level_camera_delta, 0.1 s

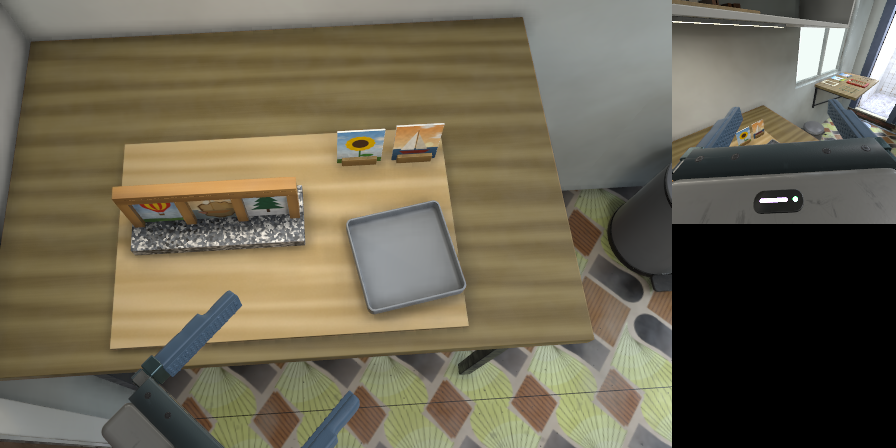R -39 454 73, 65 7 76, 76 -12 -64, 110. Base. Camera 893, 0 93 37, 100 0 0

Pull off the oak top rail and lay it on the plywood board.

hold
